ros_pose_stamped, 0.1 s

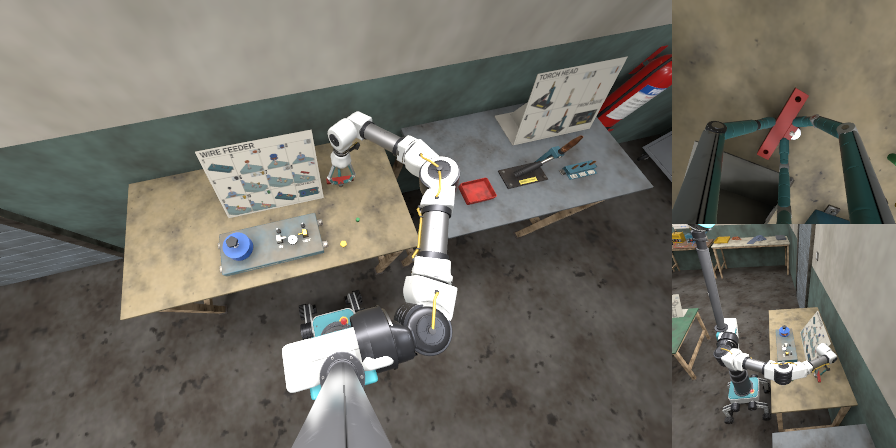R 680 -176 18, 0 0 -100, -100 9 0, 29, tips 0 -21 199, 18 11 199, -18 11 199. Base. Camera 120 -20 975, 35 -8 -93, -24 -97 0
pose: {position: {x: 0.6801, y: -0.1757, z: 0.0185}, orientation: {x: -0.674, y: 0.738, z: 0.001, w: 0.001}}
gripper: {position: 0.0292}
thumb: {thumb_x: 0.0000, thumb_y: -0.0212, thumb_z: 0.1990}
index: {index_x: 0.0179, index_y: 0.0107, index_z: 0.1994}
middle: {middle_x: -0.0179, middle_y: 0.0108, middle_z: 0.1993}
base: {forward: 0.0000, left: 0.0000, turn_left: 0.000}

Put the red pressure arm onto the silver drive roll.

pose: {position: {x: 0.6804, y: -0.1754, z: 0.0198}, orientation: {x: -0.674, y: 0.738, z: 0.001, w: 0.001}}
gripper: {position: 0.0118}
thumb: {thumb_x: 0.0000, thumb_y: -0.0063, thumb_z: 0.1942}
index: {index_x: -0.0036, index_y: -0.0020, index_z: 0.1915}
middle: {middle_x: 0.0025, middle_y: -0.0015, middle_z: 0.1912}
base: {forward: 0.0000, left: -0.0001, turn_left: 0.000}
